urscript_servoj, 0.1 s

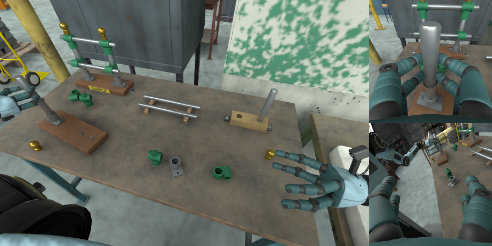R joints 3 29 1 117 113 -88 53, 365 -103 246, -12 98 -15, 90 5 -44, 112, tips 19 -66 131, 19 66 131, -19 66 131, -19 -66 131. L joints -11 44 66 63 96 -58 19, 369 772 194, 96 20 -22, 20 -98 0, 17, tips 19 16 129, 19 -17 130, -19 -16 130, -19 16 130. Torso joints 751. Base. Camera 124 33 609, 61 26 -75, 40 -92 0
servoj([0.0582, 0.5140, 0.0160, 2.0356, 1.9683, -1.5402, 0.9334]) # right
rq_move(0) # right
set_thumb([0.019, -0.066, 0.131]) # right
set_index([0.019, 0.066, 0.131]) # right
set_middle([-0.019, 0.066, 0.131]) # right
set_ring([-0.019, -0.066, 0.131]) # right
servoj([-0.1917, 0.7600, 1.1568, 1.0972, 1.6777, -1.0192, 0.3308]) # left
rq_move(216) # left
set_thumb([0.019, 0.016, 0.129]) # left
set_index([0.019, -0.017, 0.130]) # left
set_middle([-0.019, -0.016, 0.130]) # left
set_ring([-0.019, 0.016, 0.130]) # left
set_torso([0.751])
set_base([0.000, 0.000, 0.0000])

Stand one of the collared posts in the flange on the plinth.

servoj([-0.1882, 0.7588, 1.1491, 1.0859, 1.6746, -1.0179, 0.3244]) # left
rq_move(249) # left
set_thumb([0.019, -0.009, 0.116]) # left
set_index([0.019, 0.024, 0.101]) # left
set_middle([-0.019, 0.024, 0.101]) # left
set_ring([-0.019, -0.021, 0.106]) # left
